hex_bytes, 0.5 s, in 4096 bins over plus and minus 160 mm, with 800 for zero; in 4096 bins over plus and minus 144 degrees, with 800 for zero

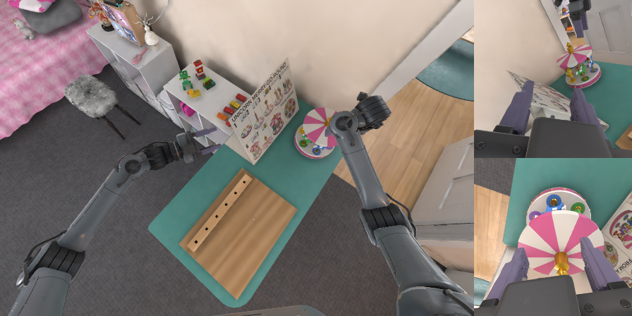R 388 657 357, 7 98 20, -99 4 13, 70. L -75 604 310, 92 7 38, 26 63 -74, 50. Base. Head -6 69. Camera 911, 0 93 36, 100 0 0

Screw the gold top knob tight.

BCF7F368081974E7FC40A80080080080080080076F800800800800800
